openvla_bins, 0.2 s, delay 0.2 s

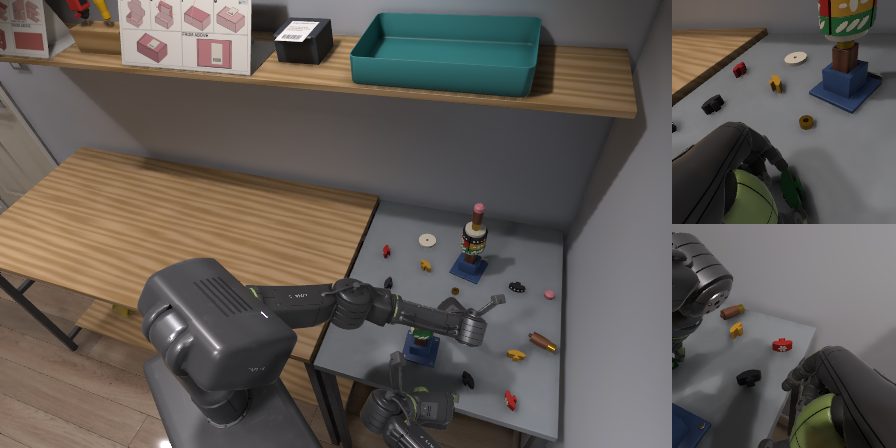R 234 396 1027, 23 16 96, 96 11 -24, 36, tips 15 12 125, 15 82 126, 6 43 74, -10 41 66, -22 39 59. L 350 266 1231, 42 48 77, 50 58 -64, 28, tips 15 -17 124, 15 -76 126, 6 -44 74, -10 -40 66, -21 -39 59. Base. Camera 1889, -11 -69 -72

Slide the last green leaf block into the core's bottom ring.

128 128 128 128 128 128 96 128 128 128 128 128 128 128 128 128 128 128 128 128 128 128 130 124 117 128 130 131 66 128 126 129 128 129 128 128 128 127 128 128 128 128 128 127 128 128 128
